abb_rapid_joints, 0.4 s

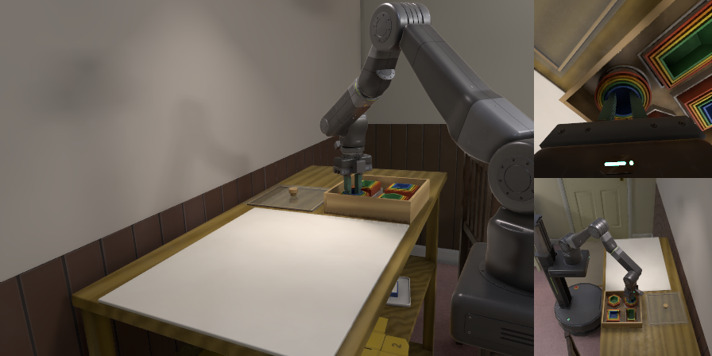R joints 33 59 64 0 57 0, 541 -393 870, 0 0 -100, -55 -83 0, 24. Torso joints 481. Base. Camera 70 786 1243, 54 -81 -24, -84 -54 -6
MoveAbsJ [33.2,58.6,64.1,-0.1,57.3,0.5], vmax, fine, tool0;
g_MoveTo 24.4;
Set_torso [481.2];
Set_base [0.0,0.0,0.0];

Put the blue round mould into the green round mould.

MoveAbsJ [33.1,58.7,64.0,0.0,57.3,0.5], vmax, fine, tool0;
g_MoveTo 21.4;
Set_base [0.0,-0.2,0.0];
